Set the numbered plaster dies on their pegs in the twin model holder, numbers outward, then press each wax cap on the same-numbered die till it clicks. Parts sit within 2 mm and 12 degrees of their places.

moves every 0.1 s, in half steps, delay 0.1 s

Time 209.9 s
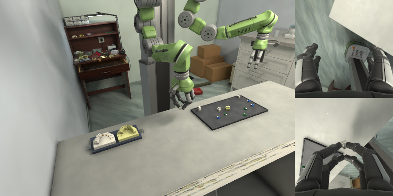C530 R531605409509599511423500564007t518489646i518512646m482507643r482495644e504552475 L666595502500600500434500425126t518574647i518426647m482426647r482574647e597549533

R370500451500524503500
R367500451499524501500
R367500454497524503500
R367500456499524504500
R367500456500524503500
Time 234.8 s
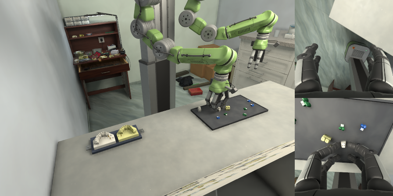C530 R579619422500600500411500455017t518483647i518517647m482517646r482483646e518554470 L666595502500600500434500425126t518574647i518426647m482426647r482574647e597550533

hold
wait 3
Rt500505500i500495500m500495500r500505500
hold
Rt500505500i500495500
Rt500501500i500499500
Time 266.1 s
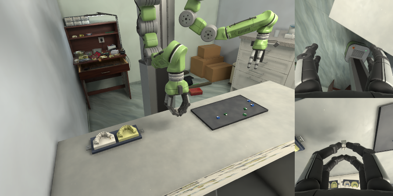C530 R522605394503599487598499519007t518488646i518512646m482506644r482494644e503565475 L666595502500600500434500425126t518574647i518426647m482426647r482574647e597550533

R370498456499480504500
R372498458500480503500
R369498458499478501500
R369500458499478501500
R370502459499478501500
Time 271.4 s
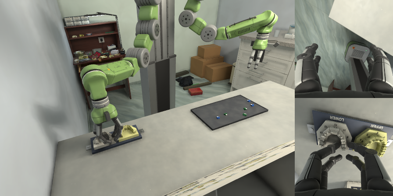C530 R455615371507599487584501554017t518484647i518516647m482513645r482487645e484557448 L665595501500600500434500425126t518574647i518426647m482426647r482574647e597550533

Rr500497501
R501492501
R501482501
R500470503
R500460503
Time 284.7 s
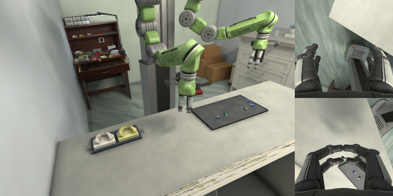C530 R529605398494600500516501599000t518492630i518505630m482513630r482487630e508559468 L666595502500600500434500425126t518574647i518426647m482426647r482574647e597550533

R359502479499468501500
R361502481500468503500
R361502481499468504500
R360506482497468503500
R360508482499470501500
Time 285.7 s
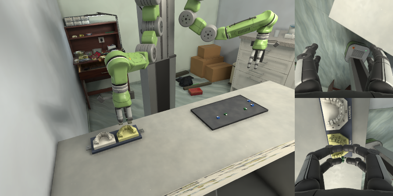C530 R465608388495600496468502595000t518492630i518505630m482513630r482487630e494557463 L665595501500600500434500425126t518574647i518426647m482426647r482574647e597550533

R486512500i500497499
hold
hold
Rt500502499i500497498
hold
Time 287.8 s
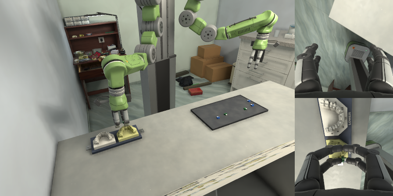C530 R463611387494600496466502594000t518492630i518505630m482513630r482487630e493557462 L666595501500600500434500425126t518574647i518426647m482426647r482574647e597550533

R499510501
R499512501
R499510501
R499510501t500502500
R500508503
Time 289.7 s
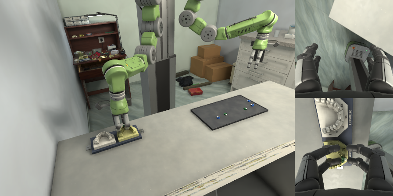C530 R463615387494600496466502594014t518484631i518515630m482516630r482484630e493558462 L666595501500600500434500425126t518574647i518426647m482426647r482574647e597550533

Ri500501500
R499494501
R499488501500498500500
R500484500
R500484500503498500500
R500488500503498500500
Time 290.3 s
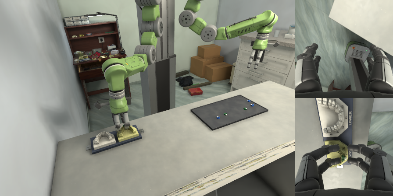C530 R462614387494600496465501594017t518483631i518516631m482516631r482484631e493558462 L666595501500600500434500425126t518574647i518426647m482426647r482574647e597550533

hold
R499498501
hold
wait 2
Rt500506500i500495500m500495500r500505500
hold
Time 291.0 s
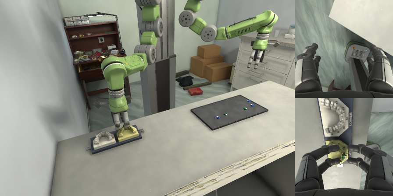C530 R462612387494600497464500593017t518483631i518516631m482516631r482484631e493557461 L666595501500600500434500425126t518574647i518426647m482426647r482574647e597550533

Ri500495500m500495500r500505500
Rt500504500i500495500m500495500r500505500
Ri500495500m500495500r500505500
Rt500504500i500495500m500495500r500505500
Rt500504500i500495500m500495500r500505500
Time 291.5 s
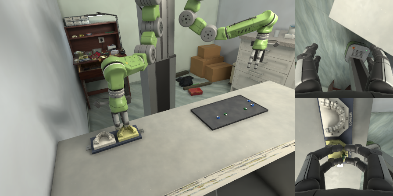C530 R462612387494600497464500593001t518491631i518509631m482509631r482491631e493557461 L666595501500600500434500425126t518574647i518426647m482426647r482574647e597550533

Rt500502500i500498500m500498500r500502500
R500510503t500504497i500493496m500492496r500507496
R499530501t500506495i500490493m500489493r500510493
R499538501t500502498i500496498m500496498r500504498
R497536503m500496499
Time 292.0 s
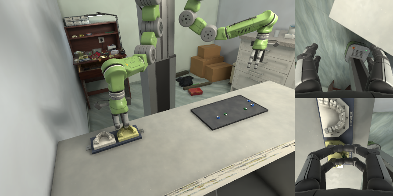C530 R462614387494600497464501593000t518494630i518505630m482507629r482495628e493558461 L666595502500600500434500425126t518574647i518426647m482426647r482574647e597550533

R499536504
hold
Rt500501499
hold
Ri500497498
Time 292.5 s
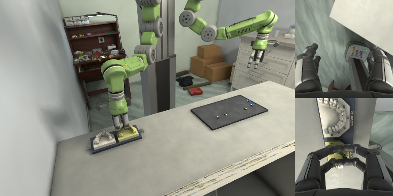C530 R462615387495600496464502593000t518493631i518506630m482508627r482495626e492558460 L666595502500600500434500425126t518574647i518426647m482426647r482574647e597550533

R499524504
R499506504
R502492504i500498499
R500480503
R500478503
R500482503r500503499
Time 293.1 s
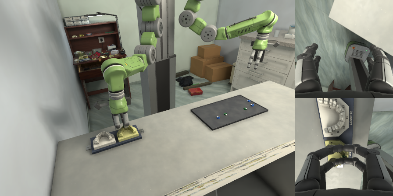C530 R462613387494600498464500593000t518493631i518506630m482506631r482494630e493558461 L665595501500600500434500425126t518574647i518426647m482426647r482574647e597550533

hold
Rm500497498
hold
hold
Rt500501499r500502499
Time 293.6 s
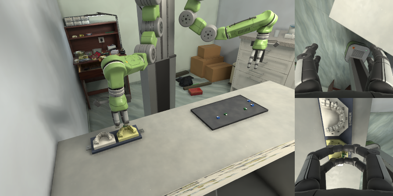C530 R463611387494600497464500593000t518493631i518506630m482507631r482494630e493557461 L666595502500600500434500425126t518574647i518426647m482426647r482574647e597550533

hold
R500492503t500500499i500500499m500498498r500501499
R502476504t500495500i500506500m500505499r500495500
R519468507t500490500i500512500m500511499r500488500
R546468510500502503500t500489500i500513500m500513500r500487500
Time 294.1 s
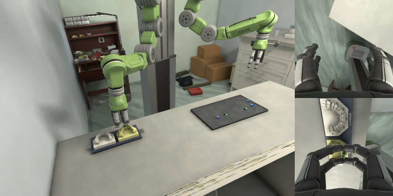C530 R463609387494600497464500593000t518491630i518507630m482507630r482493630e493556461 L665595501500600500434500425126t518574647i518426647m482426647r482574647e597550533

R578476514499502504500
R605482517499504504500t500497500m500505500
R622488523499504504500m500501500r500499500
R629492524497504506500
R629496524497504506500t500501500i500499500m500499500
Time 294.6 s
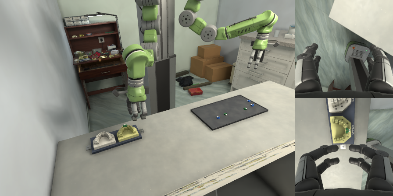C530 R484604391490599496467500594023t518481630i518519630m482520630r482481630e499557468 L666595501500600500434500425126t518574647i518426647m482426647r482574647e597550533

R628498522499504504500
R628498522499504504500
R628500522499504504500
R631502522499504504500
R629502521499504504500
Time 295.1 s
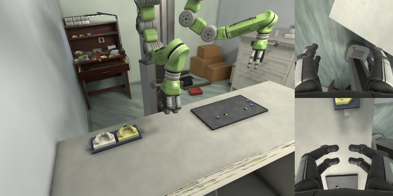C530 R514603396484599494470501595021t518482630i518519630m482519630r482481630e505558472 L666595502500600500434500425126t518574647i518426647m482426647r482574647e597550533

R628502522499504504500
R629504524500504503500
R629506521500504503500
R629508521499504504500
R626514521499504504500
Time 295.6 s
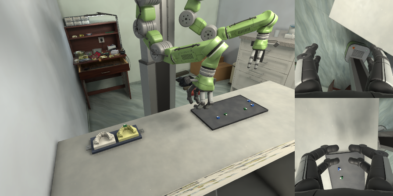C530 R551604403478597494473500596021t518482630i518518630m482519630r482481630e516556465 L666595502500600500434500425126t518574647i518426647m482426647r482574647e597550533

R619520520499504504500
R601528516500504503500
R574536512499502501500
R545538507
R518530504
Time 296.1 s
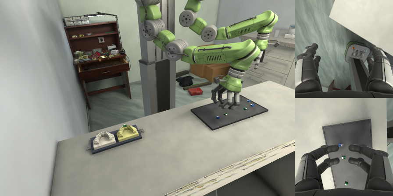C530 R579610408473596494477500597021t518482630i518518630m482519630r482481630e534554458 L666595502500600500434500425126t518574647i518426647m482426647r482574647e597550533

R503518500500502497500
hold
hold
hold
hold
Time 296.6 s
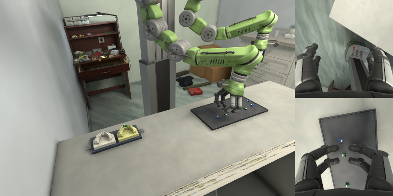C530 R581615408473596494478500597021t518482630i518518630m482519630r482481630e536555458 L666595502500600500434500425126t518574647i518426647m482426647r482574647e597550533

hold
hold
hold
R494500500
hold
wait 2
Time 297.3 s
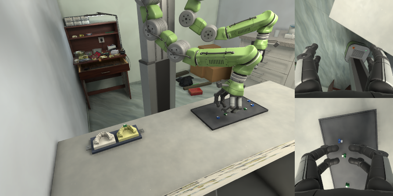C530 R581615408473596494477500597021t518482630i518518630m482519630r482481630e536555458 L666595502500600500434500425126t518574647i518426647m482426647r482574647e597550533

R499508501
R499520501
R499526501500502500500
R499524501
R497520500
R496518502
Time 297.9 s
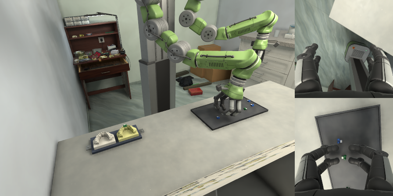C530 R581620408473596494478500598021t518482630i518518630m482519630r482481630e536556458 L666595502500600500434500425126t518574647i518426647m482426647r482574647e597550533

R497512500
R499510501
hold
Ri500500501
Rm500500501
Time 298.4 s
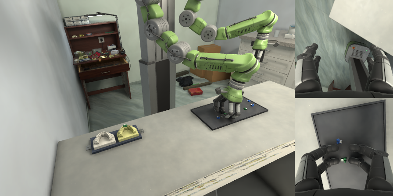C530 R581623408473596494478500598021t518482630i518518630m482518630r482481630e536557458 L666595502500600500434500425126t518574647i518426647m482426647r482574647e597550533

Rr500501501
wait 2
Rt500505501i500495500m500495501r500505501
Rt500505500r500505500
Ri500495500m500495500r500505500
Rt500503500i500495500m500495500r500505500
Rt500503500i500495500m500495500r500505500
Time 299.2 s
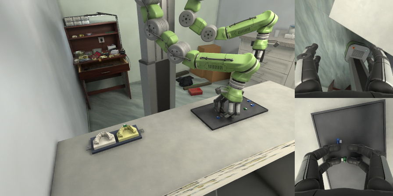C530 R581623408474596494478500598013t518486631i518515631m482515631r482485631e536557458 L666595502500600500434500425126t518574647i518426647m482426647r482574647e597550533

Rt500503500i500495500m500495500r500505500
Rt500504500i500495500m500501500r500499500
Rt500504500i500495500r500499500
Rt500504500i500495500
Rt500504499
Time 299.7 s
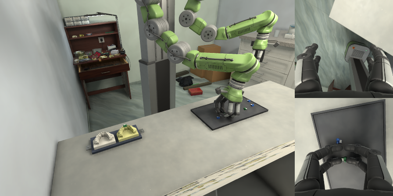C530 R581623408474596494478500598000t518491631i518507631m482513630r482487630e536557458 L666595502500600500434500425126t518574647i518426647m482426647r482574647e597550533

Rt500500499i500498499m500499500r500501500
Rt500501498i500497497m500497499r500503499
R496498502
R496492502i500496498m500496499r500504499
R497486500
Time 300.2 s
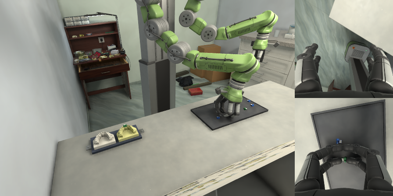C530 R581623408473596494478500598000t518492630i518505630m482514630r482488630e536557458 L666595502500600500434500425126t518574647i518426647m482426647r482574647e597550533

R497482500r500503499
R497486500
hold
hold
hold
R499480501
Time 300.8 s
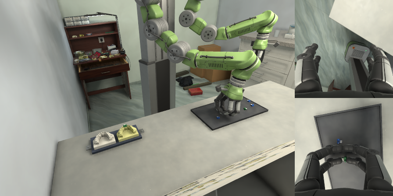C530 R581620408473596494478500598000t518492630i518505631m482513631r482488630e536557458 L666595502500600500434500425126t518574647i518426647m482426647r482574647e597550533

R496462502500502500500
R484448499500516500500
R469448495500534500500
R453456491500552500500
R440468487501564501500i500498498
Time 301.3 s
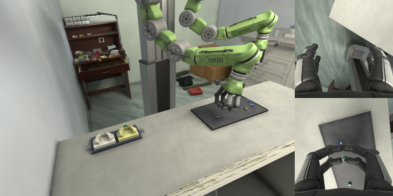C530 R578611408473596497490501599000t518492630i518505631m482513631r482488630e534555457 L666595502500600500434500425126t518574647i518426647m482426647r482574647e597550533

R432478485501572501500
R427484483501574501500t500501499
R426490485501574501500
R426490488499572501500
R426492488499572501500
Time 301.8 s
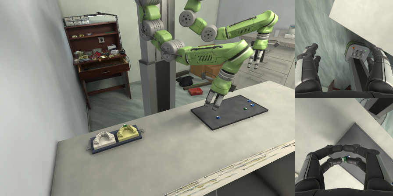C530 R562605404476596514550500587000t518492630i518505630m482513631r482488630e526553454 L666595502500600500434500425126t518574647i518426647m482426647r482574647e597550533

R426494488501572501500
R425496486501574501500
R425496486501572501500
R426496488499572501500
R426498488499572501500
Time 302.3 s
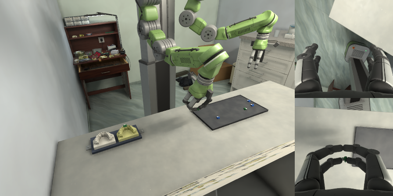C530 R543604400489596526593500538000t518492630i518505630m482513631r482488630e516551453 L666595502500600500434500425126t518574647i518426647m482426647r482574647e597550533

R426498488500572503500
R425498489501572501500
R425498489500572500500
R425500489500572500500
R426500488500574503500
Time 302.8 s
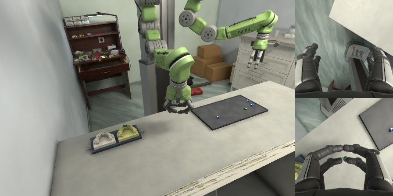C530 R525604397507596527596501474000t518492630i518505630m482513631r482488630e506553455 L666595502500600500434500425126t518574647i518426647m482426647r482574647e597550533

R428500489500574503500
R426500490499572501500
R426500490500572500500
R426500490501572501500
R426500490501572501500
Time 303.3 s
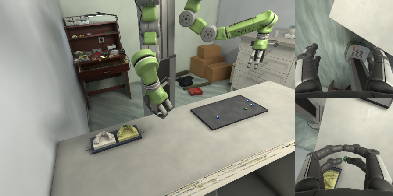C530 R506604393522596517560501420000t518492630i518505630m482513631r482488630e499558458 L666595501500600500434500425126t518574647i518426647m482426647r482574647e597550533

R426504490500572500500
R428504489499572501500
R429506490500572503500
R430506492501568501500
R440510493501560501500
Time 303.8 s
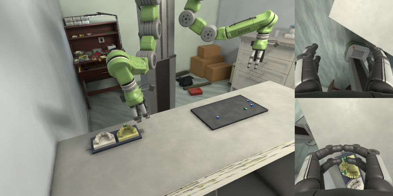C530 R487605389528596501499502400000t518492630i518505630m482513631r482488630e493565459 L665595501500600500434500425126t518574647i518426647m482426647r482574647e597550533

R450512494499548501500
R467516497499532501500
R479518499500516500500
R492512500500506500500
hold
